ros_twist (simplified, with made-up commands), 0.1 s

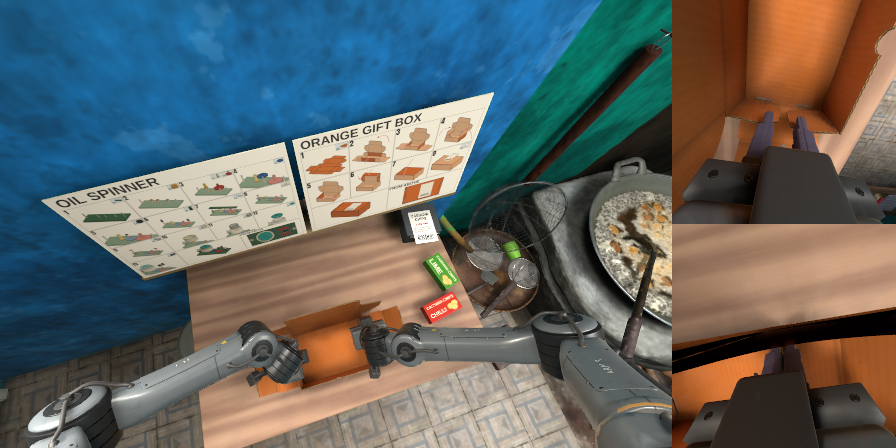R 288 -111 889, 33 2 -94, 6 -100 0, 7. L 237 101 926, 1 0 -100, -100 -5 0, 29. Base. Head -12 66. Camera 219 -12 1842, 40 -8 -91, -21 -98 0

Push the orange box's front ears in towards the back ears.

right_twist: {linear: {x: 0.000, y: 0.000, z: 0.000}, angular: {x: 0.00, y: 0.00, z: 0.00}}
right_gripper: {position: 0.000}
left_twist: {linear: {x: 0.020, y: 0.002, z: -0.015}, angular: {x: 0.00, y: 0.00, z: 0.00}}
left_gripper: {position: 0.030}
cmd_vel: {linear: {x: 0.000, y: 0.000}, angular: {z: 0.00}}
head: {pan: 0.00, tilt: 0.00}
